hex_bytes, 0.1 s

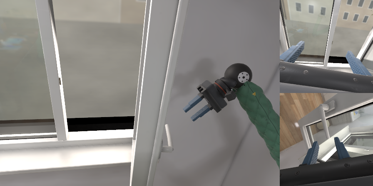R 224 441 600, -70 68 -22, -69 -72 -1, 42. L -392 303 386, -8 7 99, 99 9 7, 110. Camera 1980, 5 53 85, 100 -9 0

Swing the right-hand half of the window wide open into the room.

done
